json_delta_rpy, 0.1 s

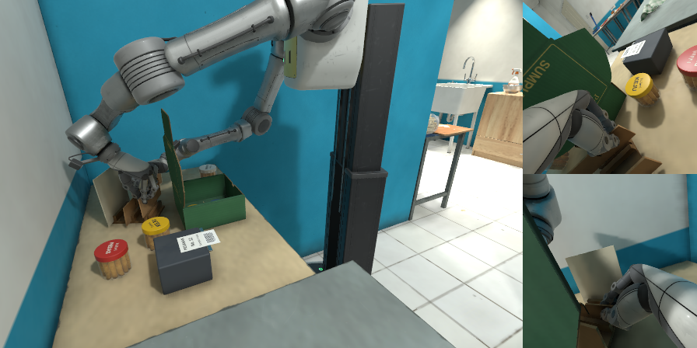R 635 20 60, 6 82 -57, 99 1 11, 0, tips 17 41 134, 26 55 136, 6 55 134, -11 53 132. L 582 131 89, -4 -17 -98, 99 -13 -2, 0, tips 17 -39 135, 25 -54 135, 6 -55 134, -11 -53 132. Base. Camera 270 896 467, -5 -92 -38, -100 7 -2

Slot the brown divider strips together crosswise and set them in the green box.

{"left": {"position": {"x": 0.3, "y": 3.4, "z": 22.5}, "rotation": {"roll": -0.2, "pitch": -0.7, "yaw": 0.0}}}
